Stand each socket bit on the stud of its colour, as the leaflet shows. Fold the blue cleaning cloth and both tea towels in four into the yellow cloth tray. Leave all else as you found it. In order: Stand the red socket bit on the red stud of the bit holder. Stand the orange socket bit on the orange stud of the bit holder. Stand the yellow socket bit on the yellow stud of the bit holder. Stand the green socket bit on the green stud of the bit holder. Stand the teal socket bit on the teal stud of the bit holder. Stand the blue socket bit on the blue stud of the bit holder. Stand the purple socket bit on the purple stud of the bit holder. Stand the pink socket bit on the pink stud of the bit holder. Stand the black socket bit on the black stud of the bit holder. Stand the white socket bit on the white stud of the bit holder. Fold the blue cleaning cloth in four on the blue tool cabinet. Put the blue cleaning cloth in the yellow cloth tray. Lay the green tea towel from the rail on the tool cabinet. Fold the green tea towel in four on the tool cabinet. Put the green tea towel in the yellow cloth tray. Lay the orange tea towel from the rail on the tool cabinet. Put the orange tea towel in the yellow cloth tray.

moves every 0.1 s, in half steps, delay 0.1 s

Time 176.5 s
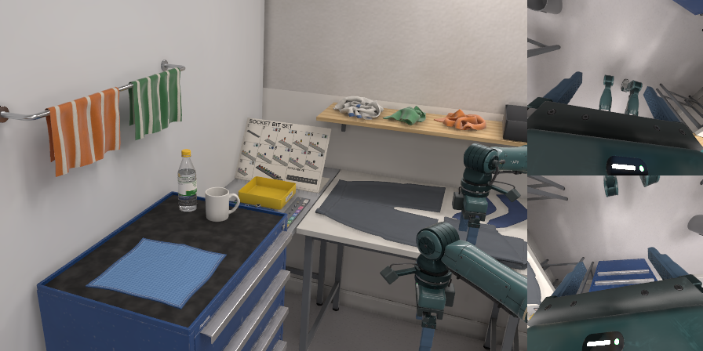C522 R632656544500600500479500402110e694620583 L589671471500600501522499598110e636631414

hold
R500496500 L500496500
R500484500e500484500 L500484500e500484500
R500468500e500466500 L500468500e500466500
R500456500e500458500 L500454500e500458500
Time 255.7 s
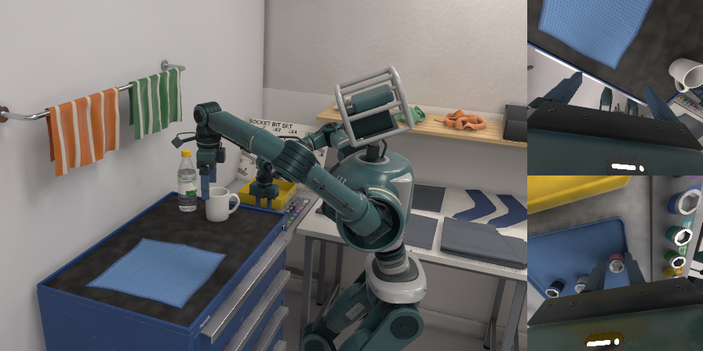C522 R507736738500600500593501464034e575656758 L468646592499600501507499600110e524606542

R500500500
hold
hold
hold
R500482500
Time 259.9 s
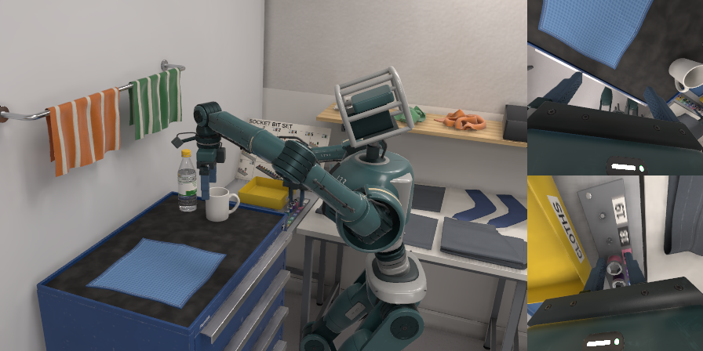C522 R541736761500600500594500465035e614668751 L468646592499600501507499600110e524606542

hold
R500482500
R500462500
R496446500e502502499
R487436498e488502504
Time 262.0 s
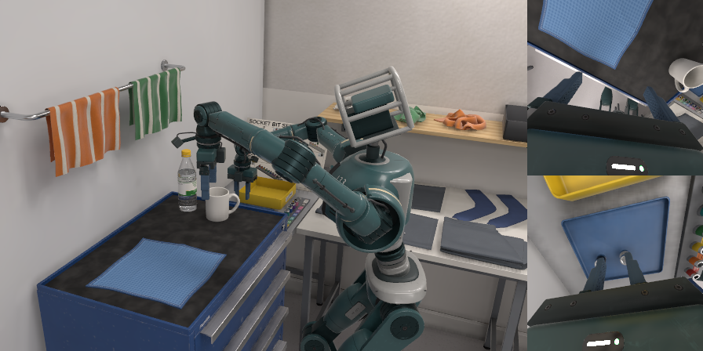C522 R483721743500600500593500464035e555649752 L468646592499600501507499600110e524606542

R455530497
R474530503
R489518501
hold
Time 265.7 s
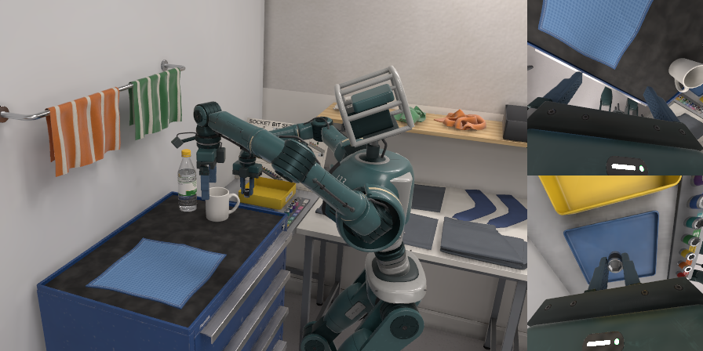C522 R492718748500600500593500464024e563650755 L468646592500600501507499600110e523605542

R577500534
R576500532
R576500532
R577500534e578534497
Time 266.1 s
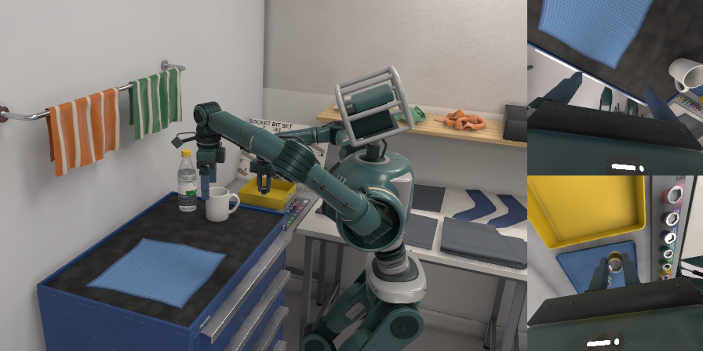C522 R509718755500600500593500464024e581655758 L468646592500600501507499600110e523605542

R577502534e578540492
R576502532
R576500532
R576502532
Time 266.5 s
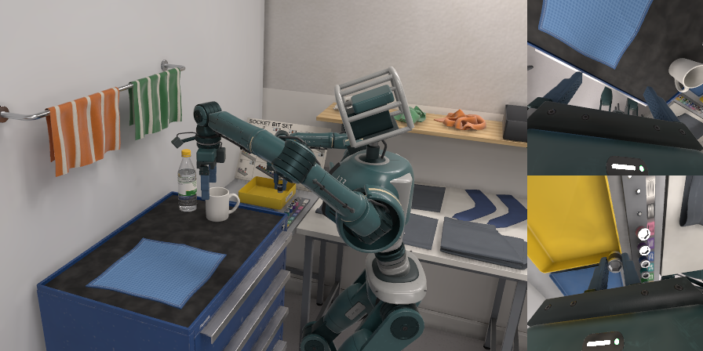C522 R526718763500600499593500464024e598663757 L468646592499600501507499600110e524606542

R573508531
R561526524e554524478
R547542516e540522481
R529544507
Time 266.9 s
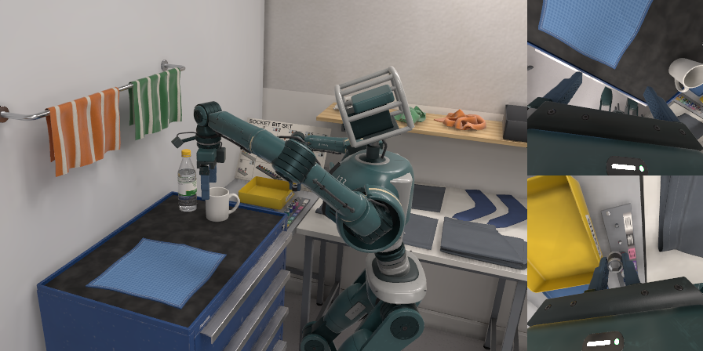C522 R541723768501600499593499464024e612669752 L469646592499600501507499600110e524606542

R517538502
R507520501
hold
R500500500
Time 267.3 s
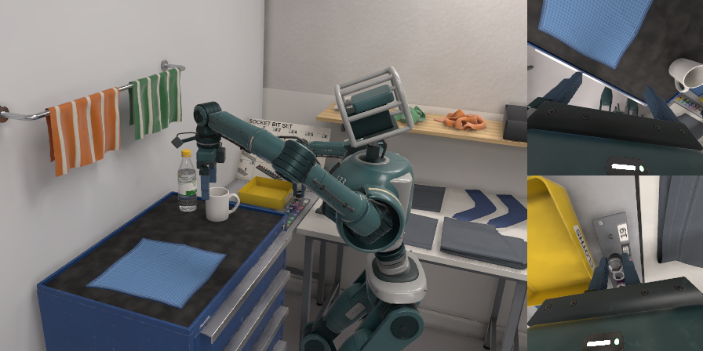C522 R544729769501600499593499465024e616670750 L468646592499600501507499600110e524606542

hold
R499500498
R499502498501500502500
R499506498
R500510500
R498512501
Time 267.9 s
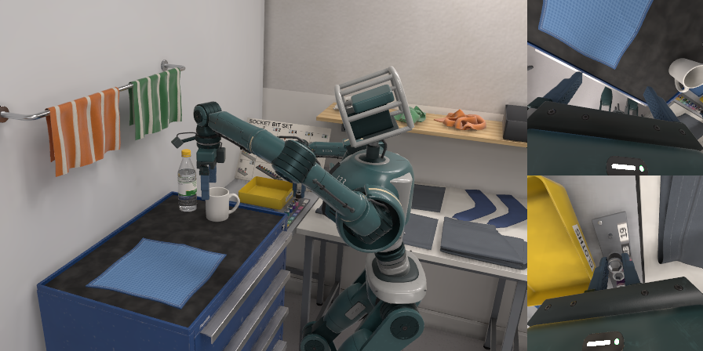C522 R544730769500600500593500465024e616670750 L468646592499600501507499600110e524606542

R497514499
R499514498
R500512500501500502500
R501512502
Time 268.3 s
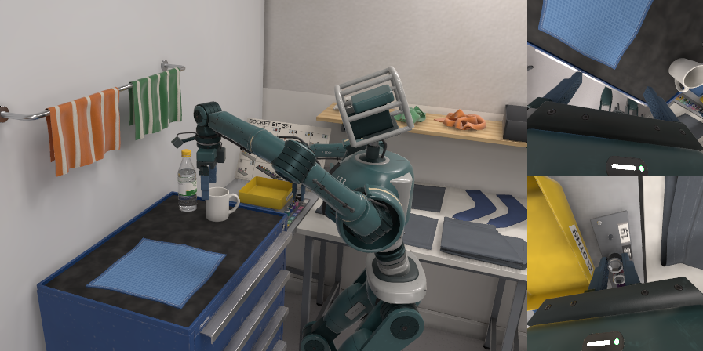C522 R544733769500600500594500465024e616670750 L468646592499600501507499600110e524606542

R500512500
R500508500
R500506500
hold
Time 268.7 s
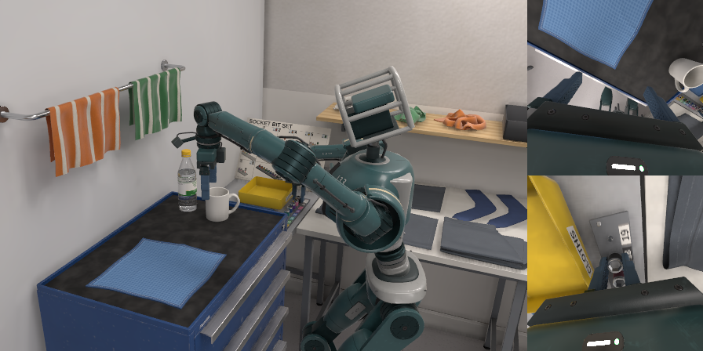C522 R544735769500600500594500465024e616670750 L469646592499600501507499600110e524606542

hold
R500506500500500500512
hold
hold
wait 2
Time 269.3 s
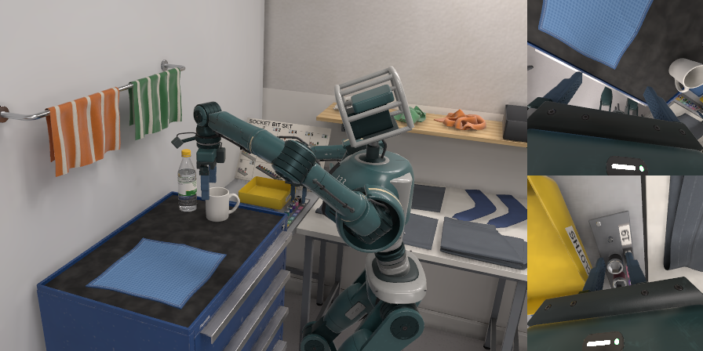C522 R544736769500600500594500465036e616670750 L468646592499600501507499600110e524606542

hold
R500482500e501510497
R500460500
R495442498
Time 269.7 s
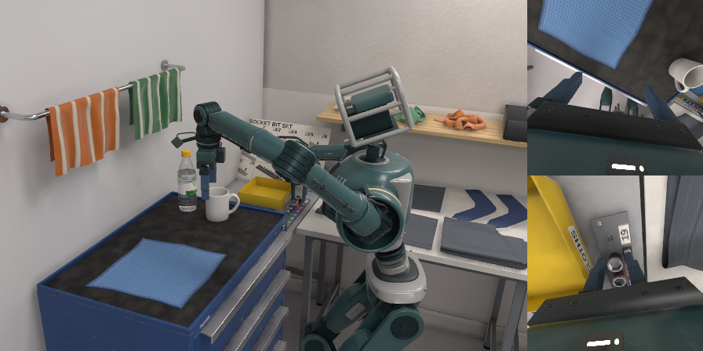C522 R544733769500600500594501465036e616670750 L468646592499600501507499600110e524606542

R486434496499500498500
R465448485
R446472472
R434490463e443486521
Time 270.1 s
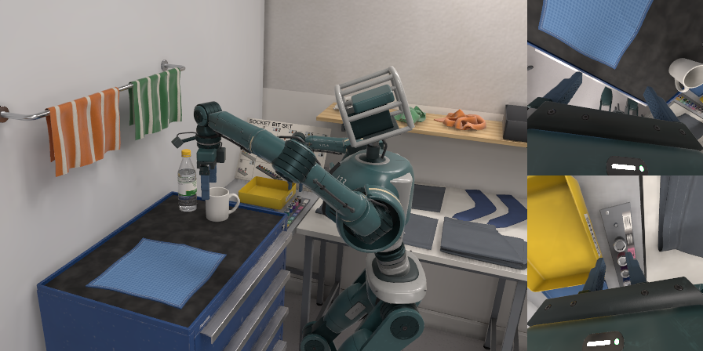C522 R538721766500600500593500465036e613668752 L468646592499600501507499600110e524606542

R429498456
R427500453
R428502450
R429504452
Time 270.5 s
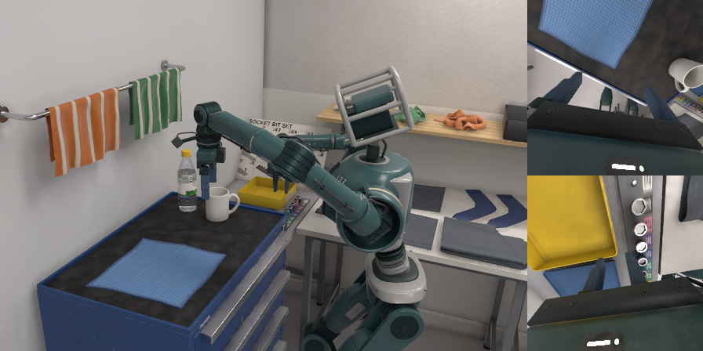C522 R522720757500600500594500465036e599663756 L468646592499600501507499600110e524606542

R429502452
R428502450
R429502452
R427500453
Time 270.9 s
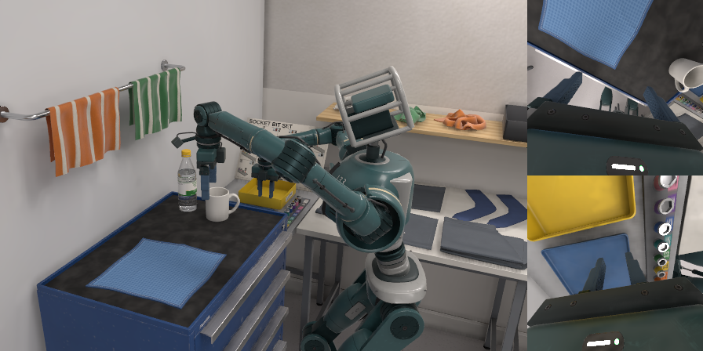C522 R506721746500600500594500465036e582656758 L468646592499600501507499600110e524606542

R430502454
R434512461e422478481
R440524473e430484479
R457530487e450496484
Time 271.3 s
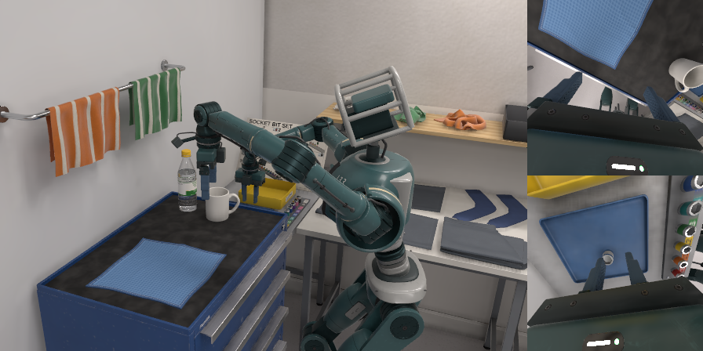C522 R491723737500600500594500465036e563650755 L468646592499600501507499600110e524605542

R474530498e469504489
R488518502e486502494
R496506502
hold
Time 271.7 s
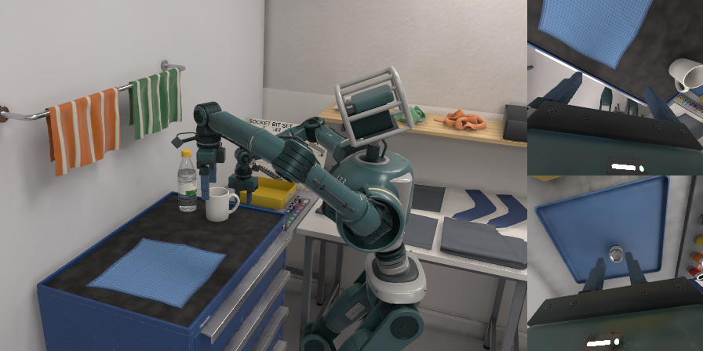C522 R486728736500600500593500464036e555649752 L468646592499600501507499600110e524606542

hold
R500506500
R500512500
R502518499
